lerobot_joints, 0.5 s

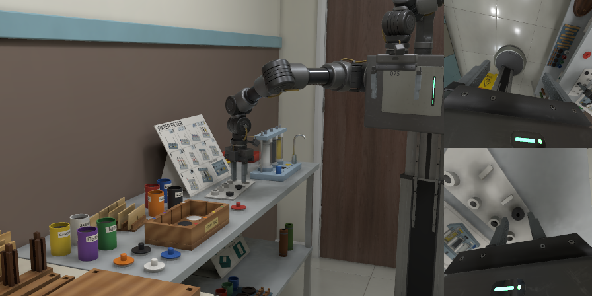R joints 94 10 118 99 61 0 -18, 407 -555 52, 0 0 -100, 0 100 0, 40. L joints 142 10 -116 105 -61 45 -160, 452 80 408, 0 0 -100, 26 -97 0, 110. Torso joints 804. Base. Camera 1994 758 528, -74 -65 -17, -66 75 0
{"right_j1.pos": 94.0, "right_j2.pos": 10.0, "right_j3.pos": 118.0, "right_j4.pos": 98.5, "right_j5.pos": 61.2, "right_j6.pos": -0.3, "right_j7.pos": -17.7, "right_grip.pos": 36, "left_j1.pos": 142.1, "left_j2.pos": 9.6, "left_j3.pos": -116.1, "left_j4.pos": 104.9, "left_j5.pos": -60.5, "left_j6.pos": 45.4, "left_j7.pos": -159.6, "left_grip.pos": 100, "t1.pos": 804.2, "forward.pos": 0.0, "left.pos": 0.0, "turn_left.pos": 0.0}

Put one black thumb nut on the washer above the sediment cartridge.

{"right_j1.pos": 91.7, "right_j2.pos": 10.3, "right_j3.pos": 119.6, "right_j4.pos": 96.7, "right_j5.pos": 60.3, "right_j6.pos": -1.7, "right_j7.pos": -16.4, "right_grip.pos": 36, "left_j1.pos": 142.1, "left_j2.pos": 9.5, "left_j3.pos": -116.2, "left_j4.pos": 104.9, "left_j5.pos": -60.5, "left_j6.pos": 45.4, "left_j7.pos": -159.7, "left_grip.pos": 100, "t1.pos": 804.2, "forward.pos": -0.2, "left.pos": 0.0, "turn_left.pos": 0.0}
